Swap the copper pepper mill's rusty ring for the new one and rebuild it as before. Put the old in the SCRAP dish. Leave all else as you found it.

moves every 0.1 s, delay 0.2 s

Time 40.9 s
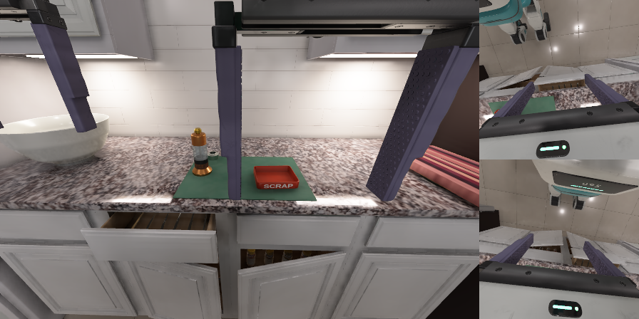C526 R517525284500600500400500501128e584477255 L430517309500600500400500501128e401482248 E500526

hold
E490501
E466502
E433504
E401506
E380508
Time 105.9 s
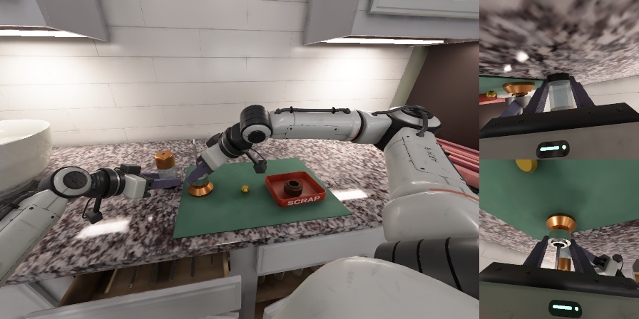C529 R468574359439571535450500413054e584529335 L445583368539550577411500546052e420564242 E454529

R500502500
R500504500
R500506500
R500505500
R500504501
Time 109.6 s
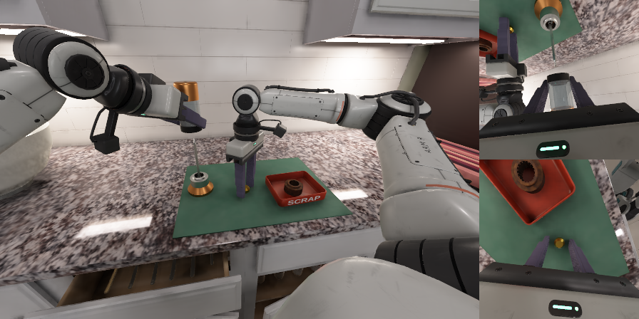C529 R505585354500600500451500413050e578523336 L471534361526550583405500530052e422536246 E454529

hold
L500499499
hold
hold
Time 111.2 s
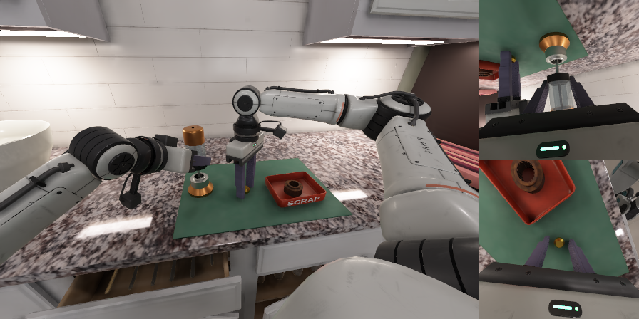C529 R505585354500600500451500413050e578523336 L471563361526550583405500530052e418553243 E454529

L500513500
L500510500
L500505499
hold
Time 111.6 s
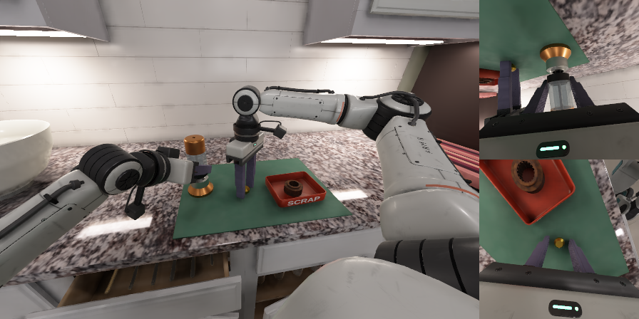C529 R505585354500600500451500413050e578523336 L471568361526550583405500530052e418556242 E454529

hold
hold
L499502501
L499504501
L500505500
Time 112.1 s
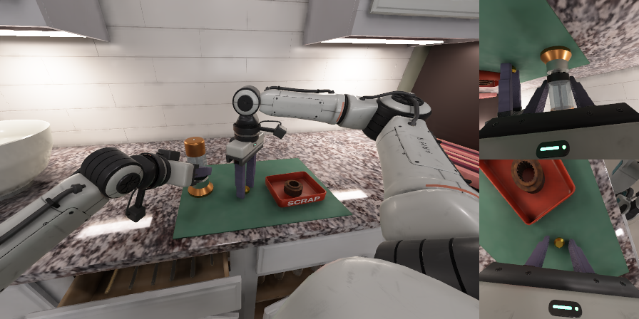C529 R505585354500600500451500413050e578523336 L471570361526550582405500530052e418557242 E454529

L500505500500499500500
L500504500
L500503500
hold
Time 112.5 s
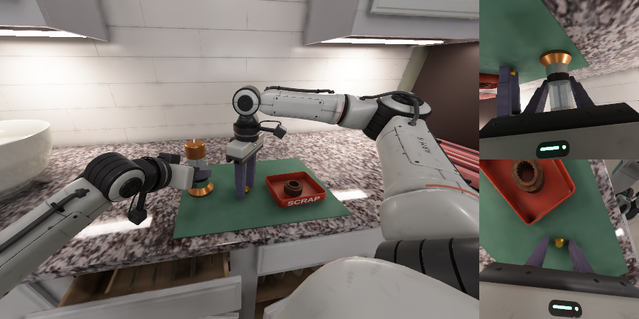C529 R505585354500600500451500413050e578523336 L471571361526550583404500530052e418558242 E454529

hold
R499501500
R499501500500500500460
R499500500500501500460
R500500501500501500460
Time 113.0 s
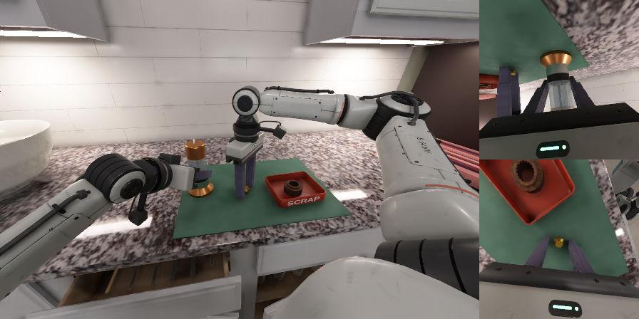C529 R505585354500600500451500413050e578523336 L471571361526550583405500530052e418558242 E454529

hold
R500500500500499500467
hold
R500499500
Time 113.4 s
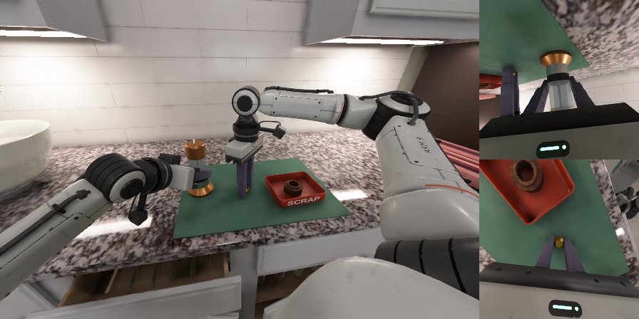C529 R505585355500600500451500413026e578523336 L471571361526550583405500530052e418558242 E454529

R500494500
R499487500500499500500
R497476500500491500500
R494467501500481500500
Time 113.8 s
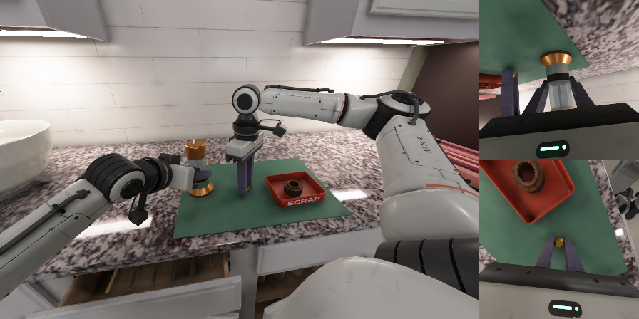C529 R505583354500600500451500413026e578523336 L471571361526550583405500530052e418558242 E454529

R491464501500468500500e486483500
R488464501500459500500e483481500
R486464502500455500500e482483500
R487465502500454500500e480484500
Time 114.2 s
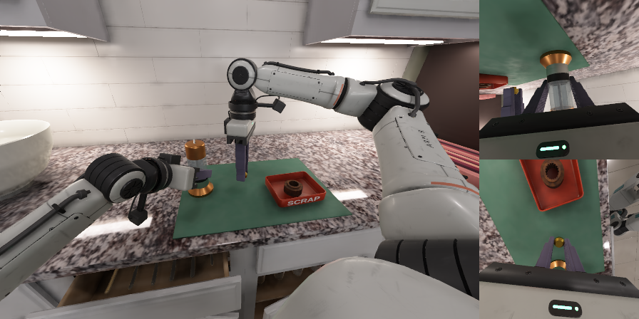C529 R501565355500600500502500400026e572516336 L471571361526550583405500530052e418558242 E454529

R487465502500453500500e480485499
R487465501500453500500e479485499
R486466501501453500500e479484498
R486467502501454500500e479480494
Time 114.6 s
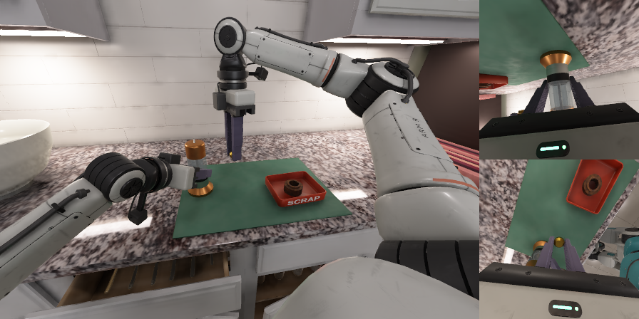C529 R496551355500600499560499420026e564509336 L471571361526550583404500530052e418558242 E454529

R485469502500454500500e479476490
R483471502500453500500e476479490
R481476502500453501500e475482491
R478483503500453501500e474487493
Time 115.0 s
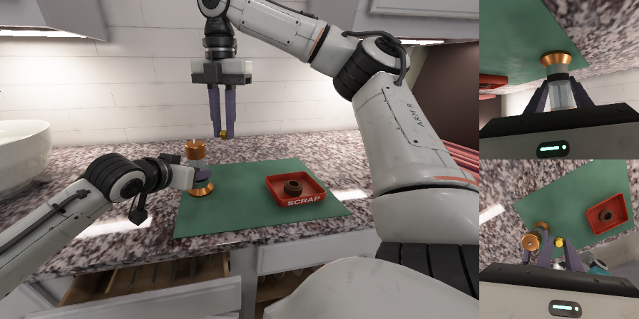C529 R489538356501600500597499477026e553500333 L471571361526550583404500530052e418558242 E454529

R474491504501454501500e471495497
R470500503501454500500e469501499
R470509503501458500500e471505501
R473515503500465500500e477507501
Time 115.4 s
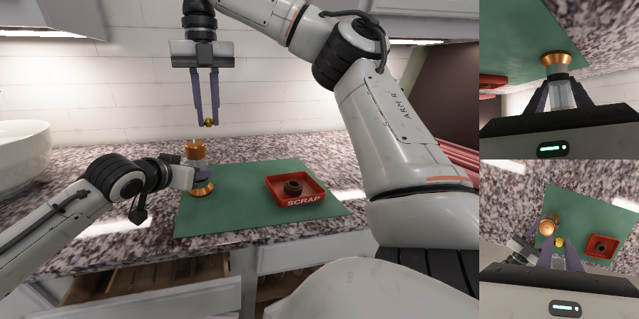C529 R478533357500600500589500545026e540497331 L471571361526550583404500530052e418558242 E454529

R484516502500479501500
R494513501500492501500
R500507501
hold
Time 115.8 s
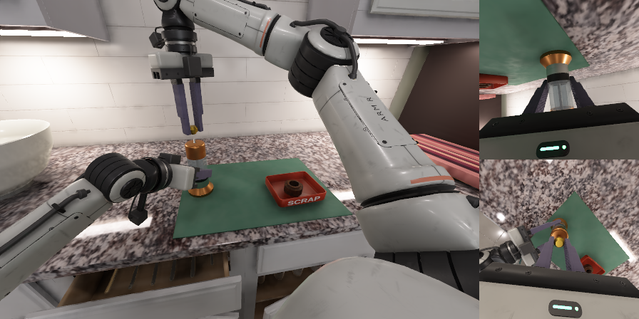C529 R470540358500600500569500573026e535500332 L471571361526550583405500530052e418558242 E454529

hold
hold
R500503500
R499507501
R499508501
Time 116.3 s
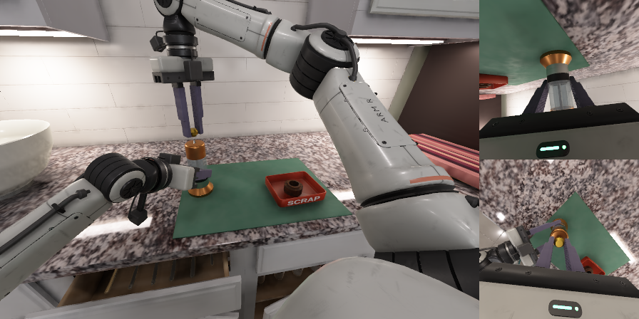C529 R470540358500600500569500573026e535500332 L471571361526550583405500530052e418558242 E454529

R500507500
R500507500
R500508500500504499500
R500509500499525499500
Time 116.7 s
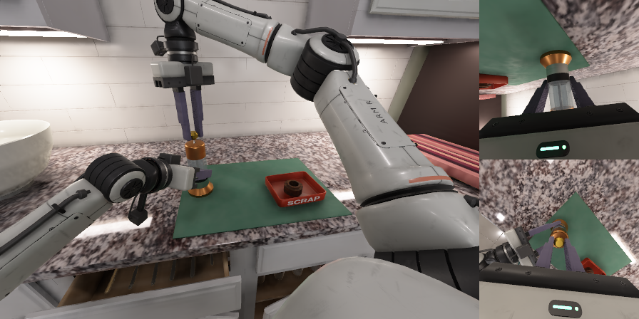C529 R470542358499600500569500573026e536501333 L471571361526550583405500530052e418558242 E454529

R500506501500547500500e502496498
R500501501500557500500e502492495
R500501501500560500500
R500501501500560500500e501494496
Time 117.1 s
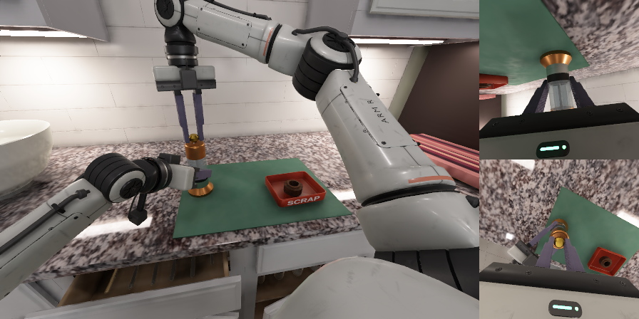C529 R470544358500600500597500523026e537500332 L471571361526550583405500530052e418558242 E454529

R500501502500559500500
R500501502500559500500e500492495
R500501501500560500500
R500501501500560499500e500492494
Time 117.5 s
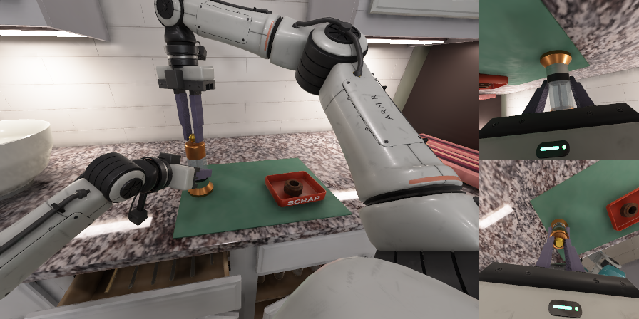C529 R470544358500600500579500438026e537497330 L471571361526550583405500530052e418558242 E454529

R501501501500559499500
R501501501500559500500e500492494
R501501501500560500500e499497497
R501501501500560499500
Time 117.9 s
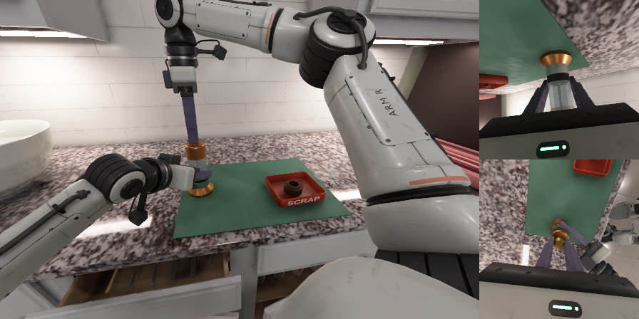C529 R470544358499600500501500400026e537494328 L471571361526550583405500530052e418558242 E454529

R501501500499559499500e499501501
R501501500499559500500
R501501500499559500500e500501501
R500501500499560500500
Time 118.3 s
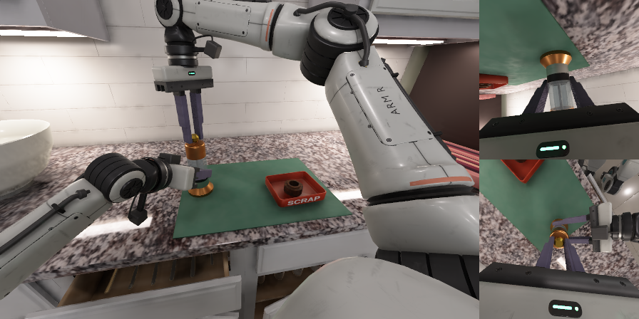C529 R470544358500600500422500437026e537494328 L471571361526550583405500530052e418558242 E454529

R500501500499560500500e499501501
R500501500499559500500
R500501500499559500500e500501501
R500501500500559500500
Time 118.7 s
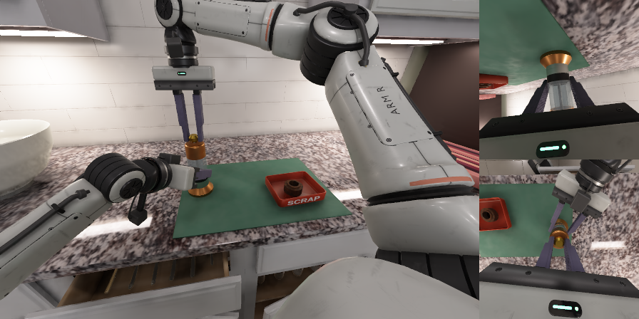C529 R470544358500600500402500521026e537494327 L471571361526550583405500530052e418558242 E454529

R500501500500555500500e501500500
R499501500500535500500
R499501500500513500500
hold
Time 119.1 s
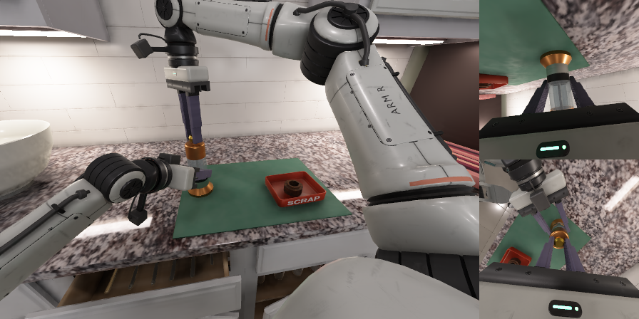C529 R470544358500600500442500581026e536494327 L471571361526550583404500530052e418558242 E454529

hold
R499501500500498500513
R499501500500492500500
R499501500499472500500
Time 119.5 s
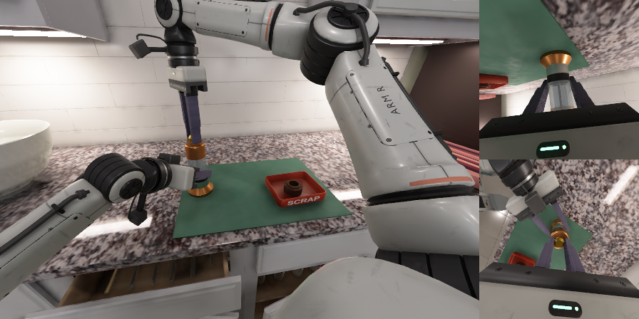C529 R470544358500600500443500582026e536494327 L471571361526550583404500530052e418558242 E454529

R499501500499451500500
R500501500500442500500e502507506
R501500501500441501500
R500499501500441500500
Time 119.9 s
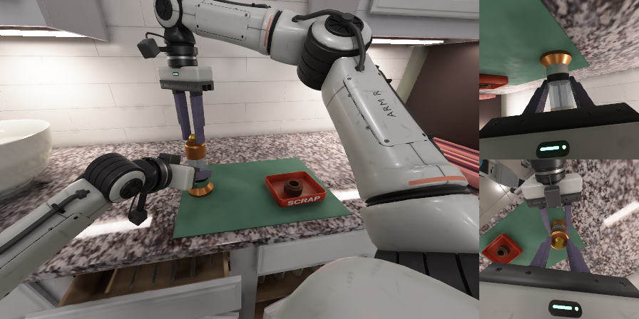C529 R470545358500600500406500534039e537497330 L471571361526550583405500530052e418558242 E454529

R500500500500441500500e499506503
R500500500500440500500
R500500500500440500500
R500501501500441500500e499505504
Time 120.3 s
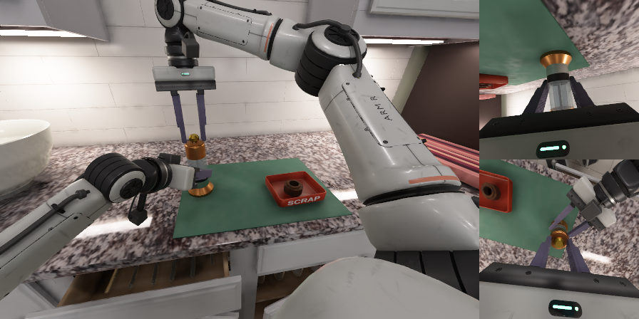C529 R470544358500600500415500448039e537499332 L471571361526550583405500530052e418558242 E454529

R500500501500441500500
R500500500500441500500
R500501500500441500500e499505503
R500500501500441500500
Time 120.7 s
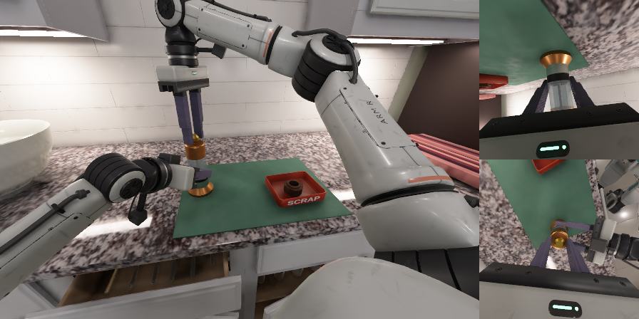C529 R470544358500600500487500401039e536503334 L471571361526550583405500530052e418558242 E454529

R500500500500440500500e499504502
R500501500500440500500
R500500500500441500500e500502501
R500500501500441500500e501497498
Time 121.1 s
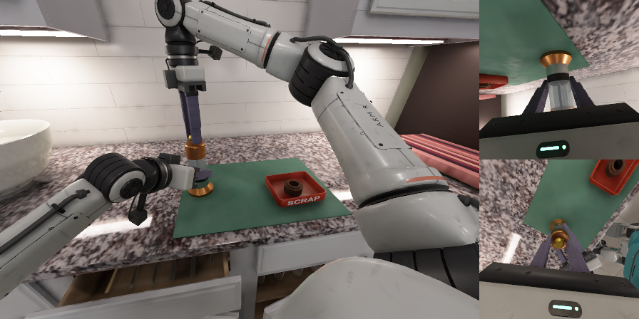C529 R470544358500600500570500428039e536505335 L471571361526550583405500530052e418558242 E454529

R499500501500441501500
R499500500500440501500e500503502
R500500500500444500462e501498499
R500500500500464500500
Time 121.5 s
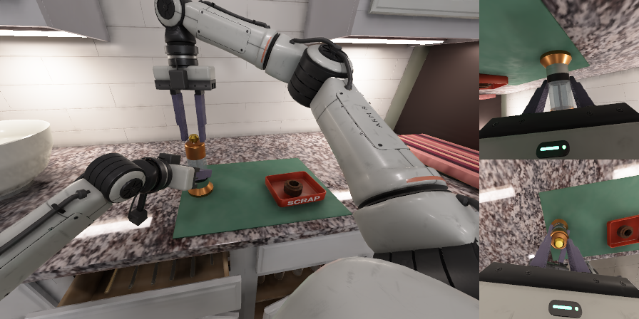C529 R470544358500600500600500509039e536505335 L471571361526550583404500530052e418558242 E454529

R500500500500489500500
R500501501500519500500e502496498
R500500501500543500500
R500500500500553500500
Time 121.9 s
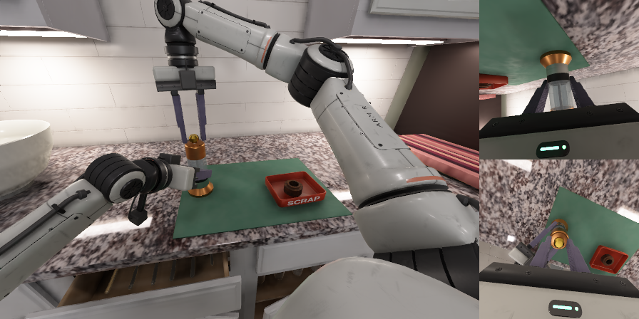C529 R470544358500600500598500519025e536504334 L471571361526550583405500530052e418558242 E454529

R500500500500554500500e502494496
R500500500500554500500
R500500500500554500500
R500500501500554500500e500493496
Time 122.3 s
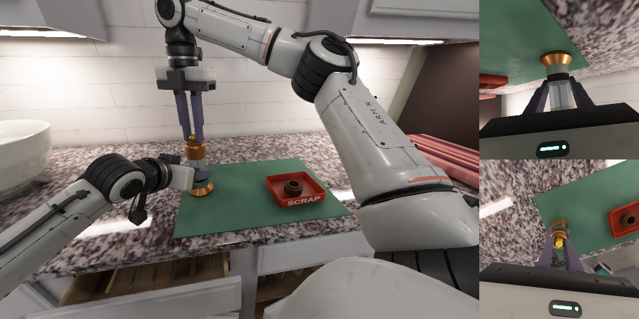C529 R470544358500600500587500450025e537501333 L471571361526550583405500530052e418558242 E454529

R500500500500555500500
R500500500500555500500e500493496
R500500501500554500500
R500500501500554500500e499493495
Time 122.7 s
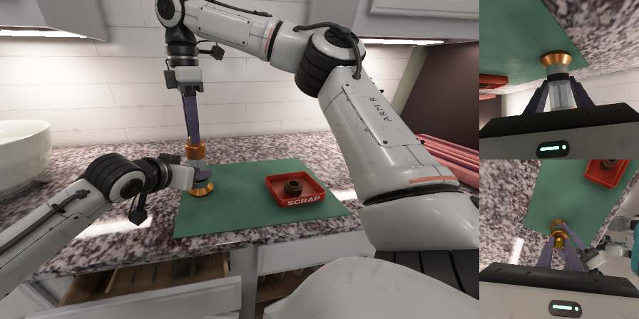C529 R470544358500600500523500403025e537499331 L471571361526550583405500530052e418558242 E454529

R500500501500555500500
R500500500500555499500e499493494
R500500500500554500500
R500500501500554500500e499492494
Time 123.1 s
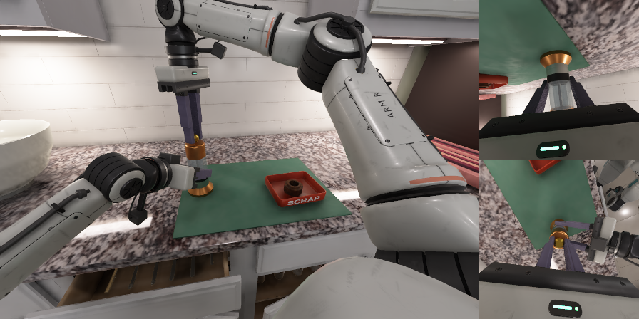C529 R470544358500600500444500417025e537496329 L471571361526550583405500530052e418558242 E454529

R500500501500554500500
R500500501500555500500e499499499
R500500501500555500500
R500500501499554500500
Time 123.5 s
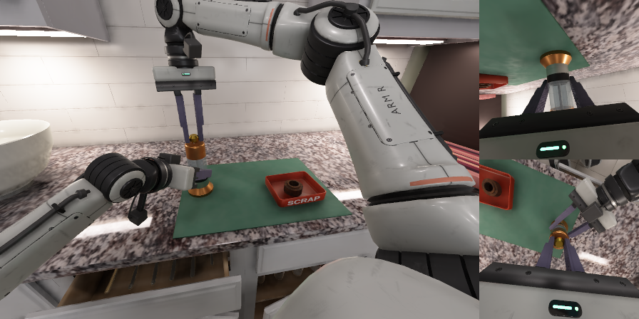C529 R470544358500600500401500484025e537494328 L471571361526550583405500530052e418558242 E454529

R500500501500554500500e500499500
R500500501500554500500e501503503
R500500501500551500514
R500500501500534500500
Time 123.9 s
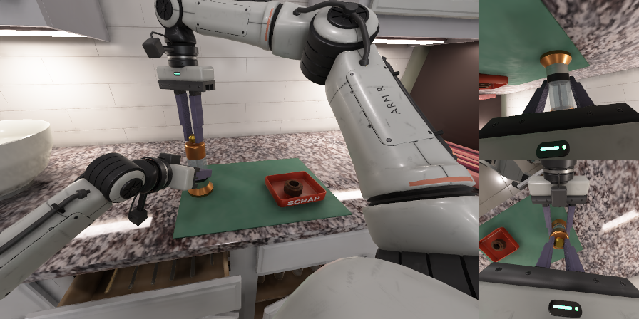C529 R470544358500600500421500561025e537494328 L471571361526550583405500530052e418558242 E454529

R500500500500514500500
hold
hold
R500501500500500500500
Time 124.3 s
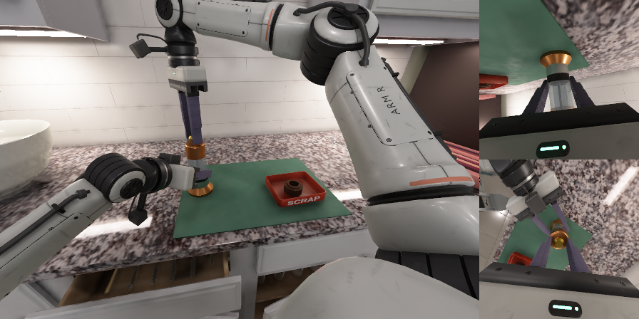C529 R470544358500600500443500582039e537494327 L471571361526550583405500530052e418558242 E454529

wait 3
R500500501500475500500
R500500501500450500500
R500500500500442500500e500507505
R500500500500442500500
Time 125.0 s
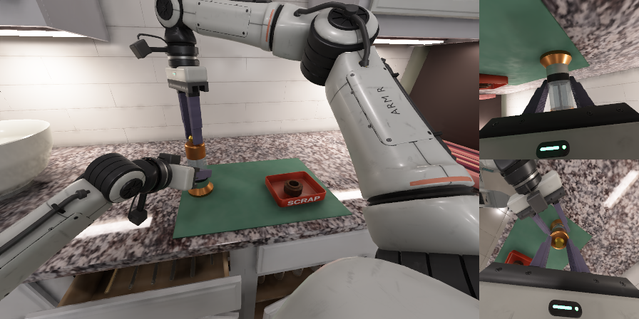C529 R470544358500600500424500566039e537496329 L471571361526550583405500530052e418558242 E454529

R500500500500441500500e499506505
R500501500500441500500
R500500500500441500500e499505504
R500500501500441500500
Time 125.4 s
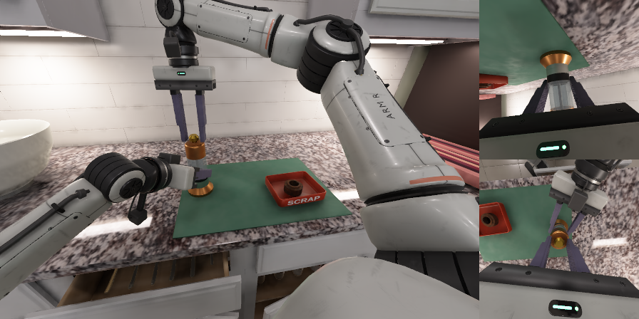C529 R470544358500600500401500483039e537499331 L471571361526550583404500530052e418558242 E454529

R499500500500441500500
R500501500500441500500e498505503
R500500501500441500500
R500500501501441500500
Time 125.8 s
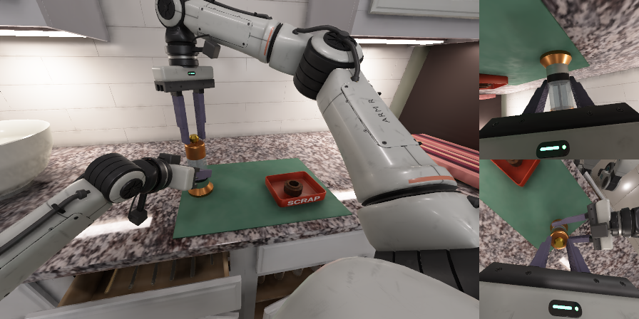C529 R470544358500600500451499413039e537501333 L471571361526550583405500530052e418558242 E454529

R500501500500441500500e499504503
R500500500500441500500
R500500500500441500500
R500500501500441500500e499505502
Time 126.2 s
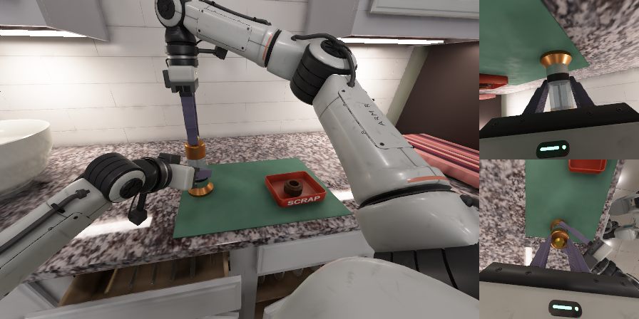C529 R470544358500600500537500407039e536504334 L471571361526550583405500530052e418558242 E454529

R500500501500441500500e500499499
R500500500500441500500e501497498
R500500500500441501500
R499500500500441501500e501501501
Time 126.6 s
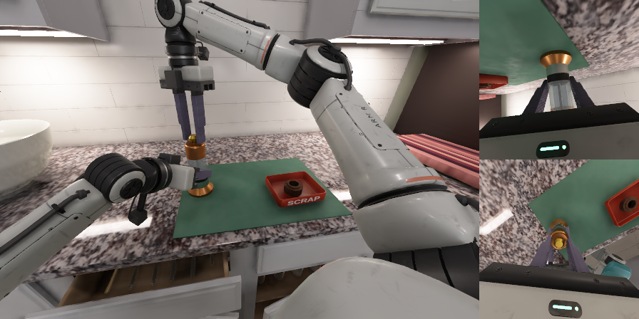C529 R470544358500600500595500470039e536504334 L471571361526550583405500530052e418558242 E454529

R500501501500441500500e501497498
R500500500501445500461
R500500500500464500500
R500500501500489500500
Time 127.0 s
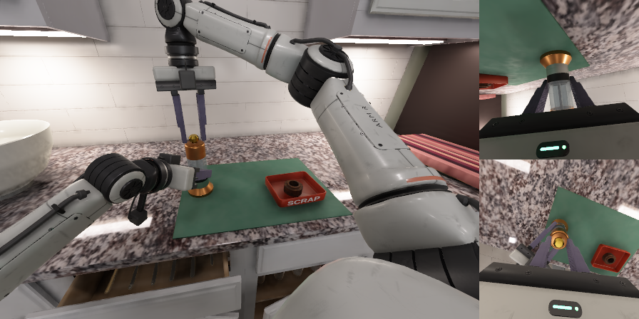C529 R470544358500600500584500555039e536504335 L471571361526550583405500530052e418558242 E454529

R499500500500521500500e501496498
R500500500500546500500
R500500500500557500500e501494496
R500500500500559500500
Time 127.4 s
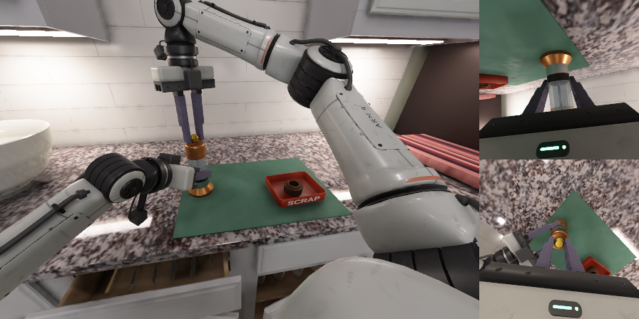C529 R470544358500600500585500553026e536504334 L471571361526550583405500530052e418558242 E454529

R500500500500559500500e501494496
R500500500500559500500
R500500500500559500500e501493496
R500500500500559500500
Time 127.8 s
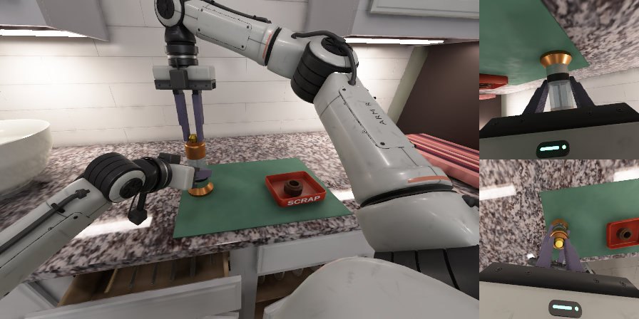C529 R470544358500600500595500468025e536501333 L471571361526550583405500530052e418558242 E454529

R500500500500559500500e500493496
R500500501500559500500
R500500500500559500500e500493496
R500500500500560500500
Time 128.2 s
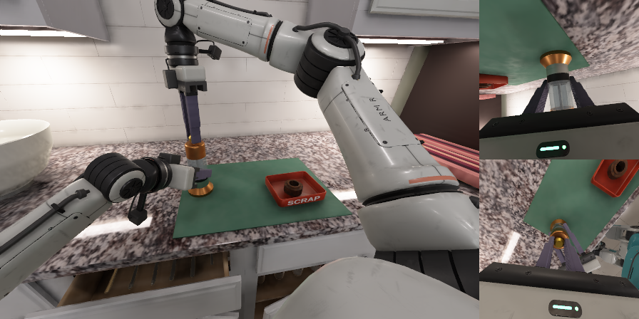C529 R470544358500600500535500406025e537499331 L471571361526550583405500530052e418558242 E454529

R500500500500560500500e499492495
R500500501500559500500
R500500501500559500500e499492493
R500500501500559500500
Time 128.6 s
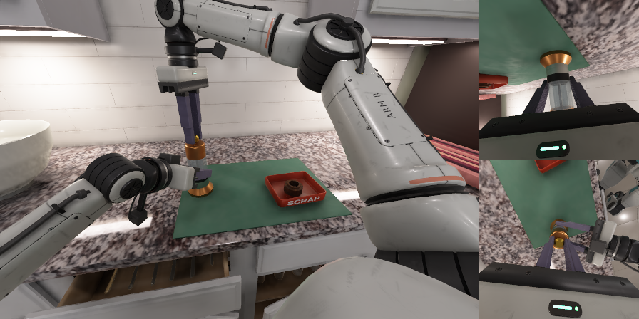C529 R470544358500600500448500414025e537496329 L471571361526550583405500530052e418558242 E454529

R500500500500559500500
R500500501500559500500
R500500501500559500500e500502502
R500500500500559500500
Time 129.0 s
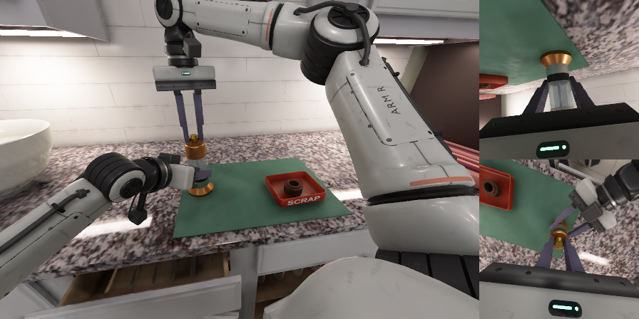C529 R470544358500600500400500497025e537493327 L471571361526550583405500530052e418558242 E454529

R500500501500559500500e500502502
R500500500500555500513
R500500501500536500500
R500500500500515500500
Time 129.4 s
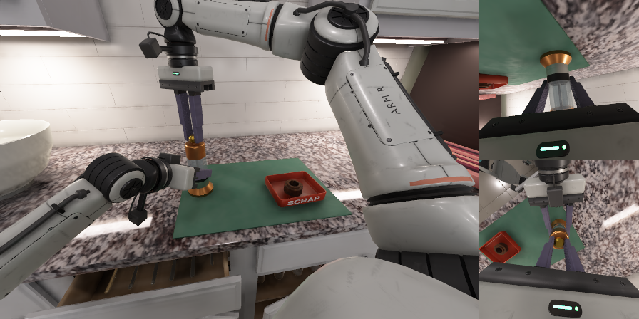C529 R470544358500600500426500567025e537494328 L471571361526550583405500530052e418558242 E454529

hold
hold
hold
hold
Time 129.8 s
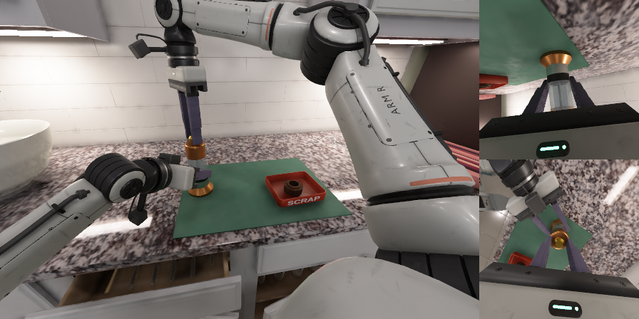C529 R470544358500600500443500582038e537494327 L471571361526550583405500530052e418558242 E454529

hold
R500501501500476500500
R500501501500451500500e500506505
R500501500499441500500
R500500500500441500500
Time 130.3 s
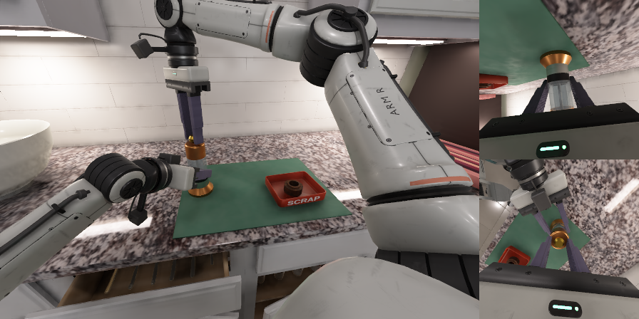C529 R470544358500600500418500557038e537495329 L471571361526550583405500530052e418558242 E454529

R500500500500441500500e500506505
R500500500500441500500
R500500500500441500500e499505504
R500501501500441500500
